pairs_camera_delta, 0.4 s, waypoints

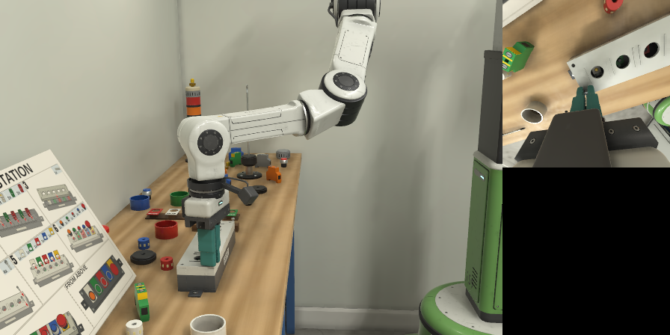R -77 167 991, 3 97 23, 33 -22 92, 8. Base. Camera 459, -3 -97 -23

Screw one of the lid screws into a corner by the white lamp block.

position x=+0 y=+1 z=+1 rotation rx=+1.3 ry=+47.8 rz=+11.5 grip=-7 | base forward=+0 left=+0 turn_left=+0.0
